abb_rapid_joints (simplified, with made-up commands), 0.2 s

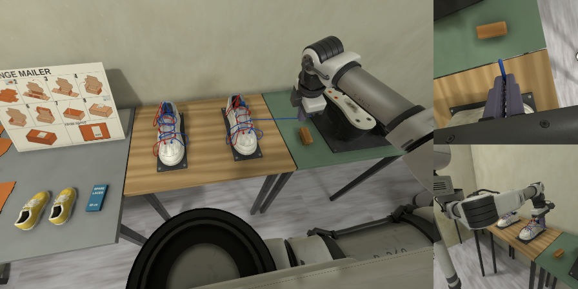R joints 96 101 -84 108 -92 89 107, 622 -357 192, 11 -23 -97, -99 6 -12, 4. Torso joints 616. Base. Head -9 54. Camera 243 -12 619, 59 -10 -80, -16 -99 0
MoveAbsJ [95.7,100.9,-84.1,107.9,-92.0,89.0,106.9], v10, fine, tool0;
g_MoveTo 3.8;
Set_torso [616.1];
Set_base [0.0,0.0,0.0];
Set_head [-9.4,53.5];

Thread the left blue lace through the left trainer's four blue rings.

MoveAbsJ [98.5,105.3,-79.3,107.9,-93.5,88.4,100.9], v400, fine, tool0;
g_MoveTo 0.3;
Set_base [0.0,0.1,0.0];
